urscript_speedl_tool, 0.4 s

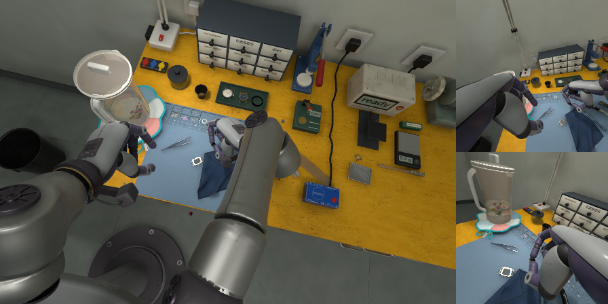R 0 632 214, -38 92 -13, -28 2 96, 0, tips 17 40 113, 24 62 114, 5 32 79, -11 28 70. L -133 466 137, 33 94 9, 16 4 -99, 13, tips 17 -25 137, 24 -72 138, 6 -36 98, -11 -31 88. Camera 698, 6 95 30, 100 -7 0

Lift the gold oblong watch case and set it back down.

speedl(in_tool([0.011, -0.019, 0.003, 0.02, 0.06, -0.13]), a=5) # right
rq_move(254) # right
set_thumb([0.000, 0.000, 0.000]) # right
set_index([0.000, 0.000, 0.000]) # right
set_middle([0.000, 0.000, 0.000]) # right
set_ring([0.000, 0.000, 0.000]) # right
speedl(in_tool([0.024, 0.009, 0.136, 0.10, 0.17, -0.46]), a=5) # left
rq_move(230) # left
set_thumb([-0.001, -0.001, 0.003]) # left
set_index([0.003, -0.021, 0.004]) # left
set_middle([0.000, -0.004, 0.005]) # left
set_ring([0.000, -0.001, 0.007]) # left
